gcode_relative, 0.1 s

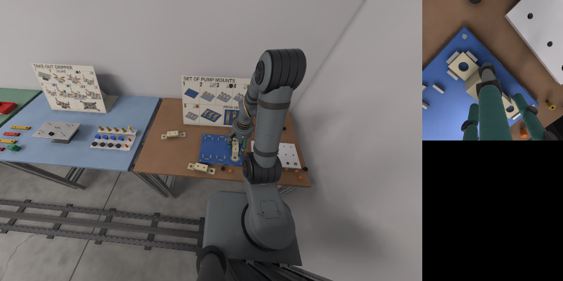R 445 62 895, 0 0 -100, -1 -100 0, 70. Base. Head 5 56. Camera 11 175 1587, 56 5 -83, 9 -100 0

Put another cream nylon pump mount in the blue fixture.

G91 G1 X-1.0 Y1.5 Z13.4 A0.0 B0.0 C0.3 S70.0
